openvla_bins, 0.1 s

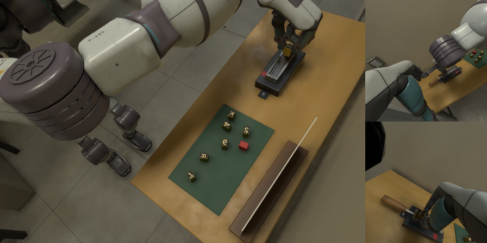R 273 -194 621, 19 45 87, 75 50 -42, 5, tips 22 39 153, 24 74 155, 9 56 79. L 176 -428 565, 17 45 87, -77 -49 41, 119, tips 21 14 152, 29 -129 153, 6 -130 154. Camera 582, -18 -46 -87

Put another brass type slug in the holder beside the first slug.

129 129 129 128 128 128 0 128 128 128 128 128 128 128 128 128 128 128 128 128 128 128 255 128 128 128 129 129 128 128 128 128
